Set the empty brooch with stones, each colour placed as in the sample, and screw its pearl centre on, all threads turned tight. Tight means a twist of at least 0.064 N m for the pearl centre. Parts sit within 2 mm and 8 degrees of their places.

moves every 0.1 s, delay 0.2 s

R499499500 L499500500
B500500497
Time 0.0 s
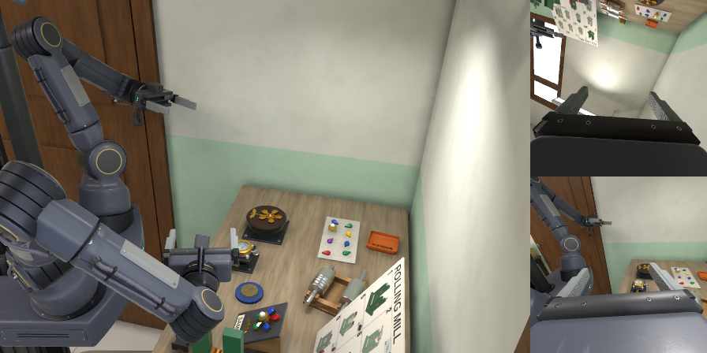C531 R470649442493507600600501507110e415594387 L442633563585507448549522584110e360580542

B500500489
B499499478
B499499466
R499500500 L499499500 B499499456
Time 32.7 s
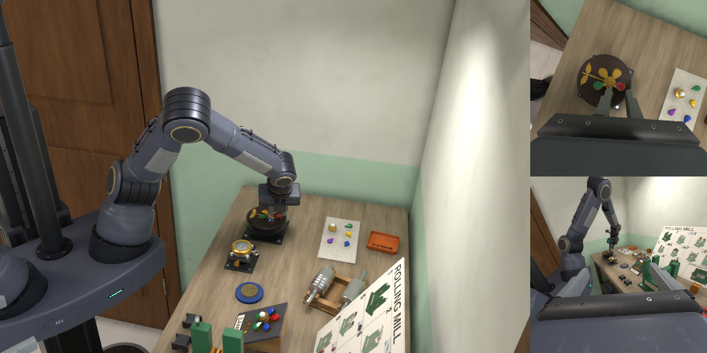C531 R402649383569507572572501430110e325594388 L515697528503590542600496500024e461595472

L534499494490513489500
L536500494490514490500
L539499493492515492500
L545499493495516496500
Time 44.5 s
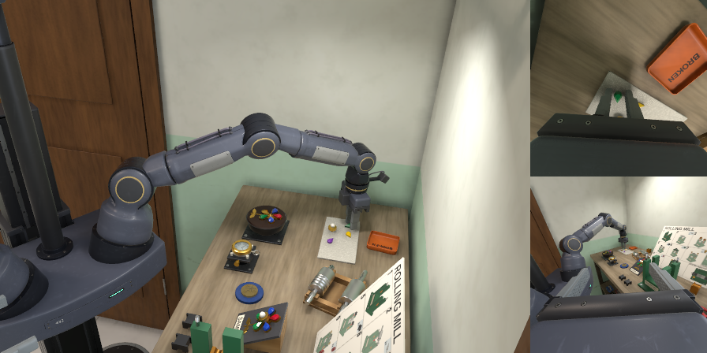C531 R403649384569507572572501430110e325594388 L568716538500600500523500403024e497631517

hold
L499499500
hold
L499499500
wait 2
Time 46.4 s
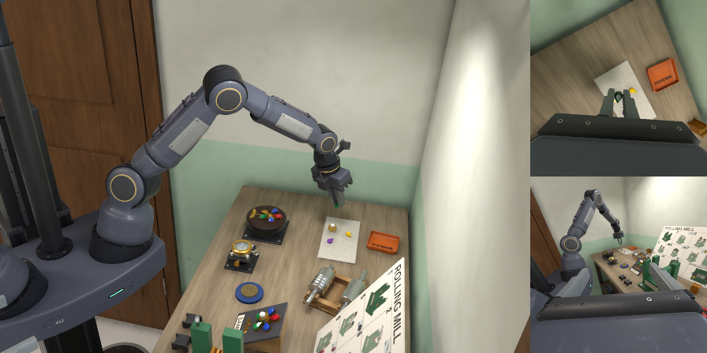C531 R402649384569507572572501430110e325594388 L554696539535593510570481431015e474595511

L472500501492478490500
L471500501490477491500
L470500502489476495500
L471499500488476499500
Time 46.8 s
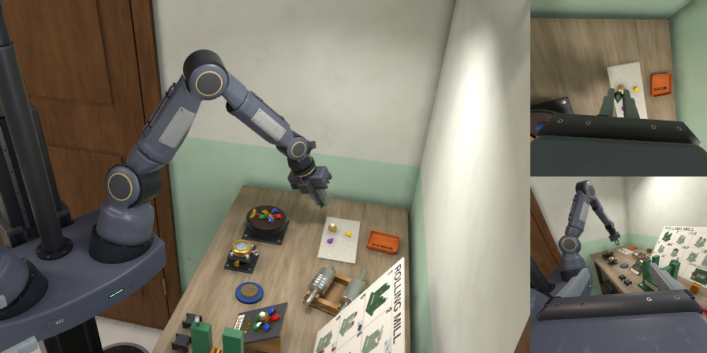C531 R402649384569507572572501430110e325594388 L540696539547587513585460465015e464588512

L472499500487477502500
L471500501487477505500
L472500501487478508500
L472500500487478510500
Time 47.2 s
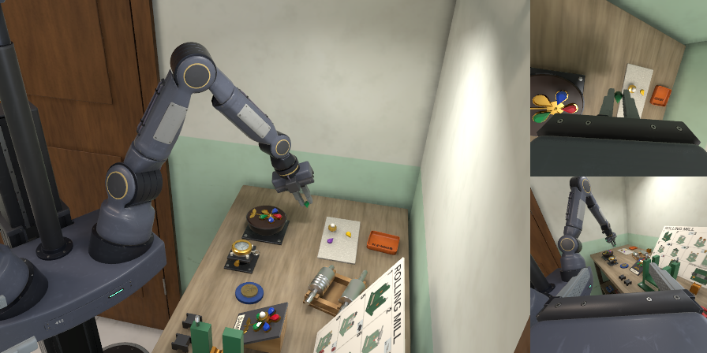C531 R402649383569507572572501430110e325594388 L530696539540591512591460497015e459585510

L472499501489478512500e501500486
L471500501490478513500e504502484
L471500501491478513500e505502487
L469500501492478513500
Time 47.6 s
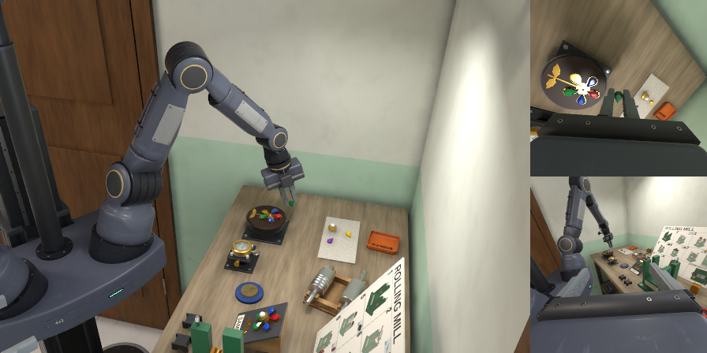C531 R402649383569507572572501430110e325594388 L519696539522597507592477532015e458585505

L468501501494479513500
L469502501495482511500
L475504501497487507500
L483505501499492504500
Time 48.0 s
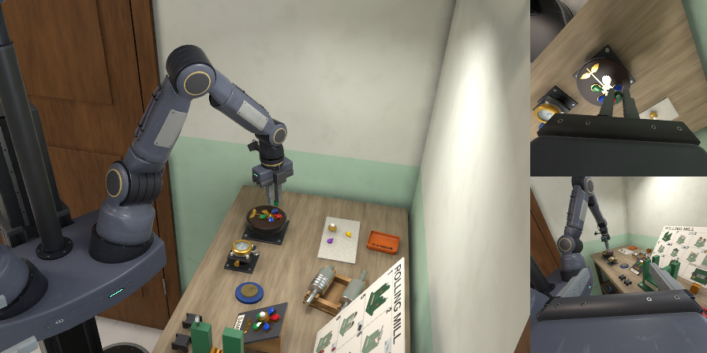C531 R402649383569507572572501430110e325594388 L506697539503600501580497560015e460585502

L491504500
hold
hold
L499499501
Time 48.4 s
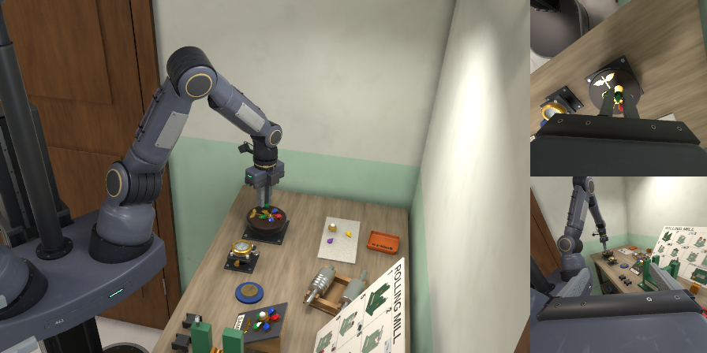C531 R402649383569507572572501430110e325594388 L501698539500600500575500566015e460586501

L499500501
L499505501
L499510501
L499512501
L499511501
L500508500
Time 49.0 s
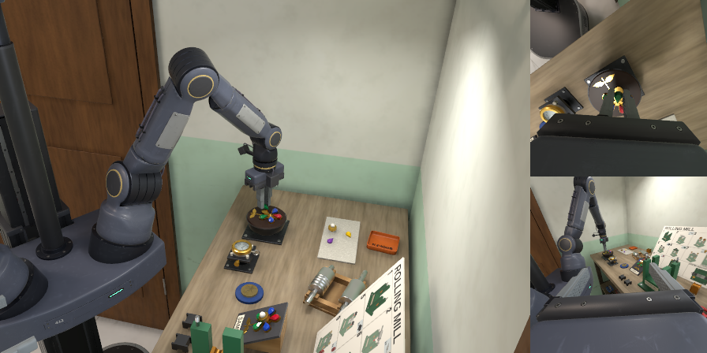C531 R402649383569507572572501430110e325594388 L501701540500600500575500566015e462587501

L500506500
hold
hold
hold
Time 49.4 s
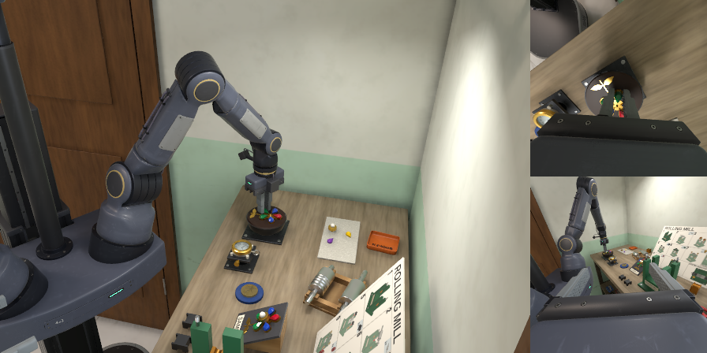C531 R402649383569507572572501430110e325594388 L502704540500600500575500566015e464588501

hold
L499501501500500500509
hold
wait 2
L499496500
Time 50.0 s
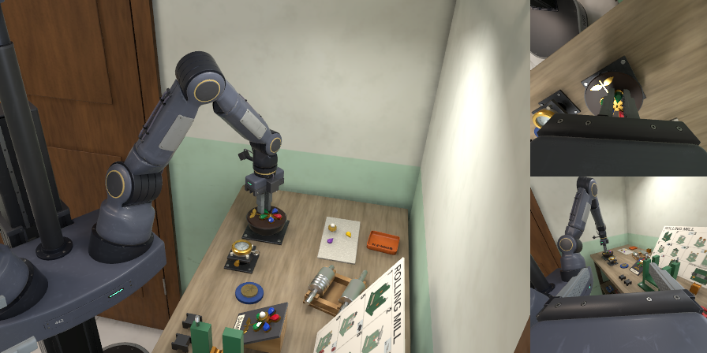C531 R402649383569507572572501430110e325594388 L502704540500600500575500566024e465588501

L500491500
L508485499500499498500
L521480498501497495500
L533481497502495491509
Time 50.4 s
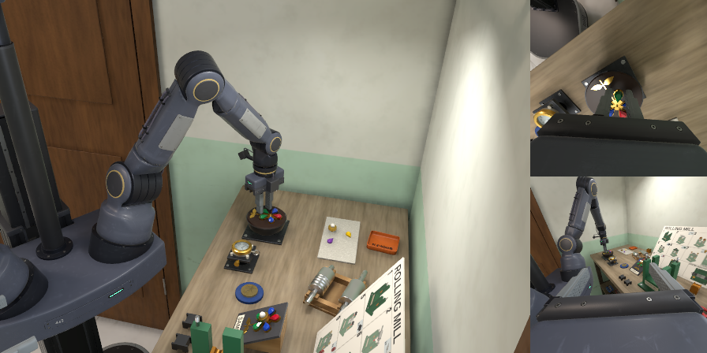C531 R402649383569507572572501430110e325594388 L502702539500600500575500566024e463587501

L539488496503493487500
L544495495503492485500
L548498494502491485500
L549499495501491491500
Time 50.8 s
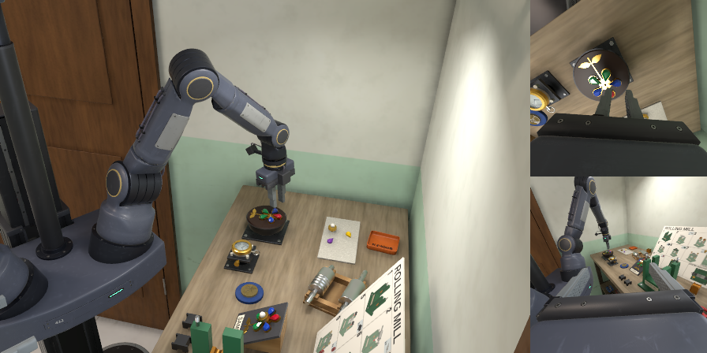C531 R402649383569507572572501430110e325594388 L518696537517598505567485572033e462587498

L550499495498491499500
L548502495496491507500
L544506496495492512500
L537513496495493513500
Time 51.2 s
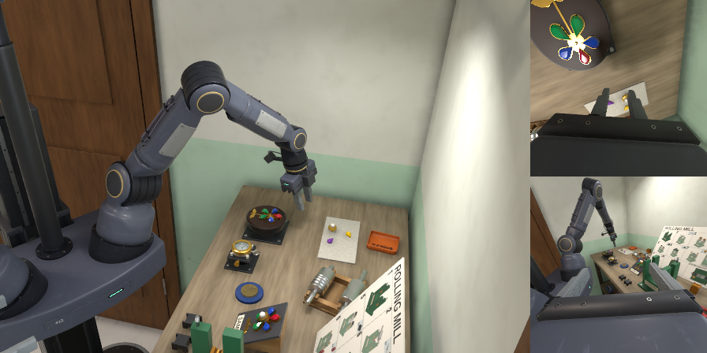C531 R402649383569507572572501430110e325594388 L537696535521598506558483580033e474597492

L529521497495494512500
L518523498497495508500
L508519499498497504500
L502511499
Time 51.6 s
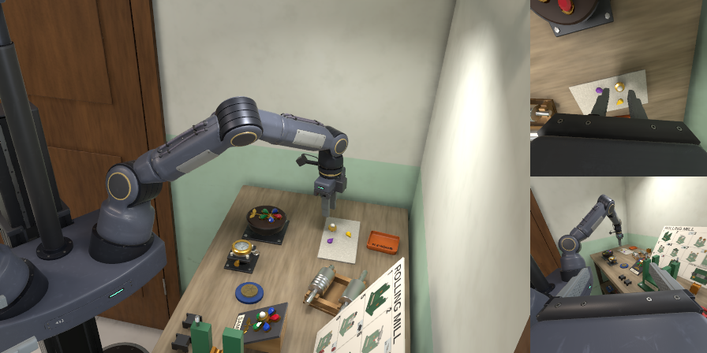C531 R403649384569507572572501430110e325594388 L551703533502600501551498586033e490616493

hold
hold
hold
L500503501
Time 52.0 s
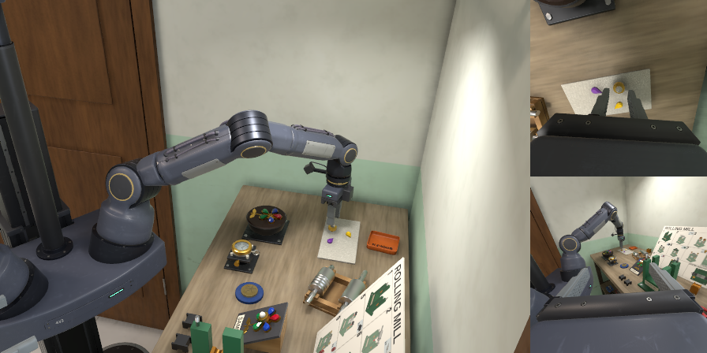C531 R402649384569507572572501430110e325594388 L553707533500600500550500587033e492619494

L500508501
L500512501
L499513500
L499512500
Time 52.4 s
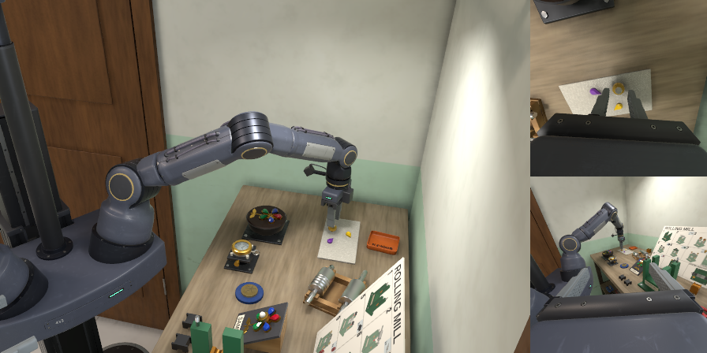C531 R403649384569507572572501430110e325594388 L553710533500600500550500587033e492620494

L499508500
hold
hold
L499499500500500500483
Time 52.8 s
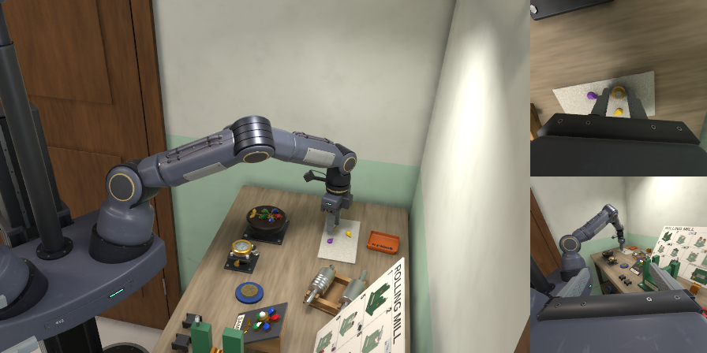C531 R403649384569507572572501430110e325594388 L553714533500600500550500587033e493622494

hold
hold
hold
hold
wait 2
